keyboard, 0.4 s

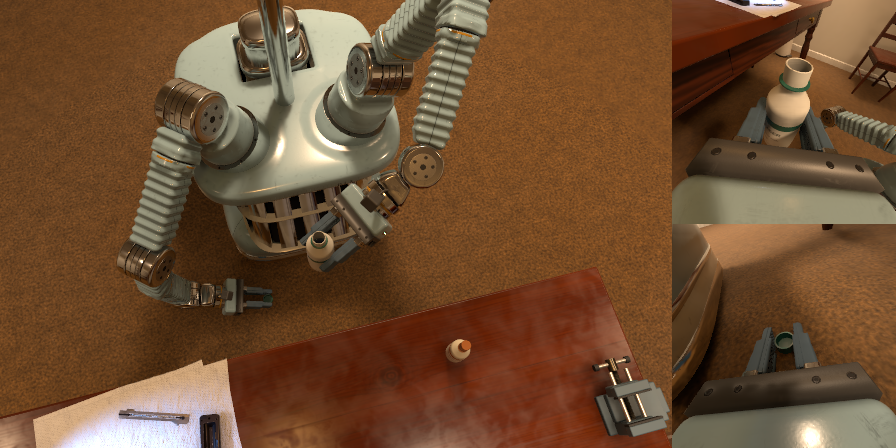R -196 1645 362, 93 36 4, 4 -1 -100, 27. L -30 947 288, -75 34 -56, -60 1 80, 46. Camera 1663, 0 94 34, 100 0 0

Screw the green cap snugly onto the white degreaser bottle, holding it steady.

R> r33 x6 L> r33 x6
